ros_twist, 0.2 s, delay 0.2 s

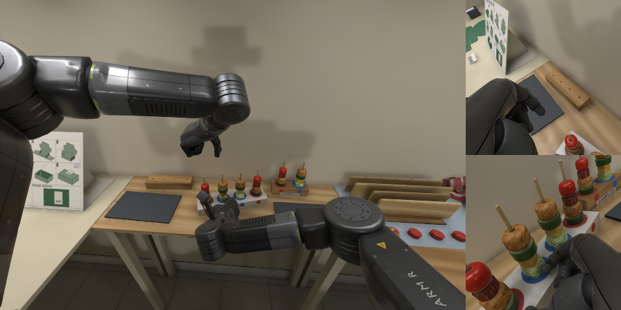R 523 140 50, 62 55 -56, 66 -75 0, 29, tips 15 16 124, 15 77 125, 6 44 74, -10 40 66, -22 39 59. L 509 166 281, 34 -5 -94, -15 -99 0, 36, tips 15 -12 124, 15 -82 126, 6 -44 74, -10 -40 66, -22 -39 59. Base. Camera 89 16 548, 83 14 -54, 16 -99 0

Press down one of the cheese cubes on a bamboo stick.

right_twist: {linear: {x: 0.005, y: -0.025, z: 0.049}, angular: {x: 0.00, y: 0.00, z: 0.00}}
right_gripper: {position: 0.029}
right_thumb: {thumb_x: 0.000, thumb_y: 0.000, thumb_z: 0.000}
right_index: {index_x: 0.000, index_y: 0.003, index_z: 0.005}
right_middle: {middle_x: 0.000, middle_y: 0.000, middle_z: 0.000}
right_ring: {ring_x: 0.000, ring_y: 0.000, ring_z: 0.000}
right_little: {little_x: 0.000, little_y: 0.000, little_z: 0.000}
left_twist: {linear: {x: 0.000, y: 0.000, z: 0.000}, angular: {x: 0.00, y: 0.00, z: 0.00}}
left_gripper: {position: 0.037}
left_thumb: {thumb_x: 0.000, thumb_y: 0.000, thumb_z: 0.000}
left_index: {index_x: 0.000, index_y: 0.000, index_z: 0.000}
left_middle: {middle_x: 0.000, middle_y: 0.000, middle_z: 0.000}
left_ring: {ring_x: 0.000, ring_y: 0.000, ring_z: 0.000}
left_little: {little_x: 0.000, little_y: 0.000, little_z: 0.000}
cmd_vel: {linear: {x: 0.000, y: 0.000}, angular: {z: 0.00}}
